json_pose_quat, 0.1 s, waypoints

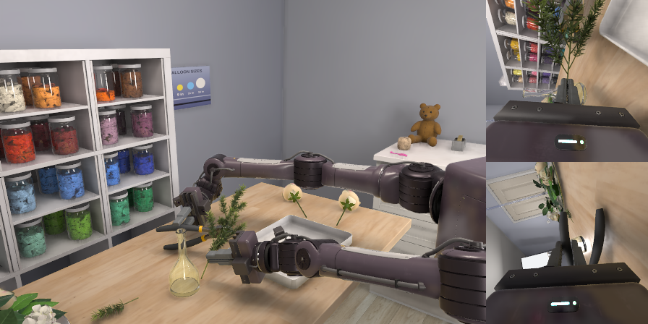R 581 -550 79, 68 71 -19, -24 -3 -97, 19. L 549 -381 67, 62 -75 -23, -24 10 -96, 2. Camera 812 386 532, -40 -88 -28, -91 42 -2
{"right": {"position": [0.581, -0.550, 0.079], "rotation": [0.607, -0.692, 0.342, -0.190], "gripper": 0.019}, "left": {"position": [0.549, -0.381, 0.067], "rotation": [0.172, -0.313, 0.720, -0.595], "gripper": 0.002}}

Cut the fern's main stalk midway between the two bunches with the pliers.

{"right": {"position": [0.580, -0.551, 0.063], "rotation": [0.597, -0.693, 0.371, -0.162], "gripper": 0.009}, "left": {"position": [0.549, -0.383, 0.067], "rotation": [0.170, -0.311, 0.720, -0.597], "gripper": 0.000}}
